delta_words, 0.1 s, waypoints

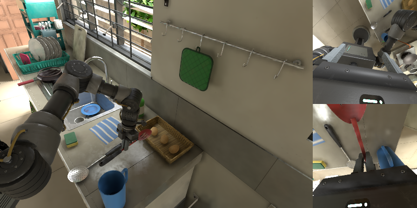R -119 739 615, -15 98 -15, 71 0 -70, 8. L -502 111 515, 0 100 0, 100 0 -7, 110. Camera 916, 3 60 80, 100 -5 0

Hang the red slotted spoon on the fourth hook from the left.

R right 60 up 170 near 20 tipnear 3 ccw 33 tipleft 1 close 8 L right 1 down 1 near 1
